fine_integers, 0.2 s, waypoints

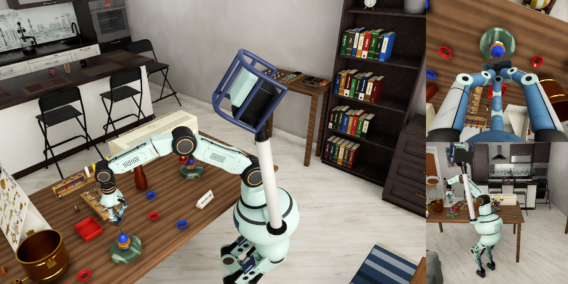R 602 109 234, 2 -1 -100, 90 45 1, 10, tips 0 -11 146, 13 7 147, -12 7 147. Base. Camera 178 1176 1230, -3 -85 -52, -100 7 -6
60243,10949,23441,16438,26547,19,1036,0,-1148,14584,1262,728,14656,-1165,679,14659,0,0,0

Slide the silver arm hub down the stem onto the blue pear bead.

60081,11070,22241,16469,26545,29,0,200,-253,14105,-730,-166,13456,529,80,13758,-19,4,1
